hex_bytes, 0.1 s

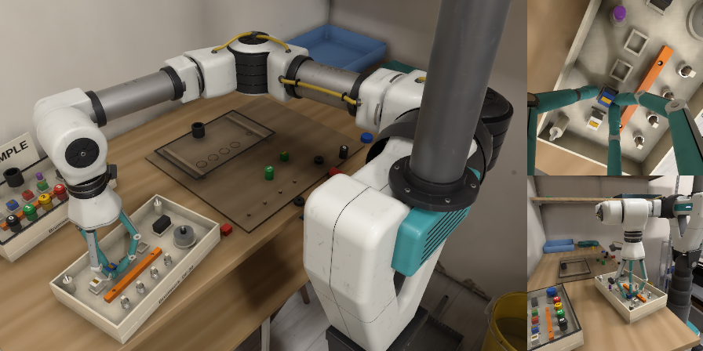R -271 666 528, 0 100 0, 83 0 -56, 16, tips 0 -30 200, 6 2 199, -6 2 199. Base. Camera 711, 0 64 77, 100 0 0

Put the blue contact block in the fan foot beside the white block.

86482979D800800800E5A800800800800800800800800800800800800
